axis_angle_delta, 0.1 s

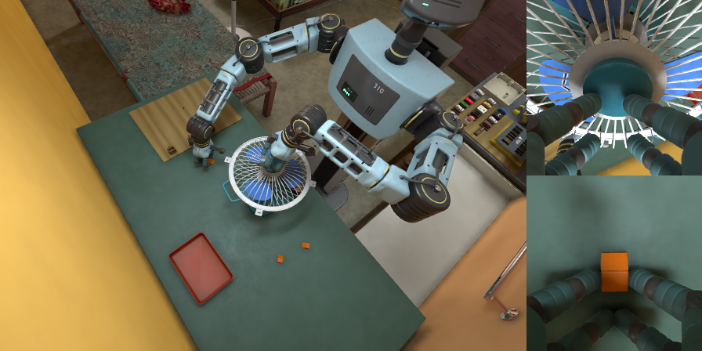R 578 -258 14, 1 0 -100, 78 63 0, 17, tips 18 -16 130, 19 17 130, -19 7 130, -19 -7 130. L 474 -11 285, 22 -22 -95, 71 71 0, 15, tips 18 14 129, 19 -17 129, -19 -19 130, -19 18 130. Base. Camera 781 246 971, -34 -29 -89, -80 59 11

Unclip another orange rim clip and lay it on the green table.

right position: 0.0 0.0 -0.3; rotation: -0.63 0.77 -0.05 0.3; gripper: 3.1; thumb: 0.0 -0.8 0.0; index: 0.0 0.8 0.0; middle: 0.0 1.2 0.0; ring: 0.0 -1.3 0.0
left position: 0.2 0.1 -0.6; rotation: -0.43 -0.53 -0.73 0.2; gripper: 2.2; thumb: 0.0 0.5 0.2; index: 0.0 -0.2 0.1; middle: 0.0 0.0 0.0; ring: 0.0 0.0 0.0
base: 0.0 0.0 0.0
